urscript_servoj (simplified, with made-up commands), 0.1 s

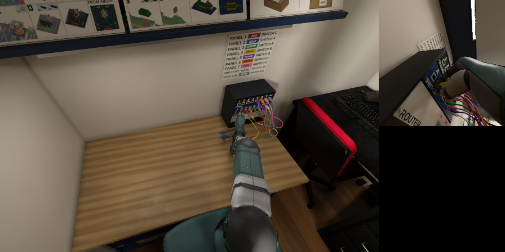R joints 30 105 46 -92 -2, 706 -365 949, 85 -52 -10, 10 -3 99, 0, tips 11 38 123, 17 53 124, 7 45 62. Torso joints 787. Base. Head -15 49. Camera 13 152 1737, 64 -17 -75, -26 -97 0
servoj([0.5319, 1.8271, 0.8020, -1.6015, -0.0302])
rq_move(255)
set_thumb([0.011, 0.038, 0.123])
set_index([0.017, 0.053, 0.124])
set_middle([0.007, 0.045, 0.062])
set_torso([0.787])
set_base([0.000, 0.000, 0.0000])
set_head([-0.2586, 0.8504])

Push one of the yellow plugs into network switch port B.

servoj([0.5350, 1.8143, 0.8237, -1.6191, -0.0261])
set_thumb([0.020, 0.069, 0.108])
set_index([0.022, 0.025, 0.108])
set_base([0.000, 0.000, 0.0004])
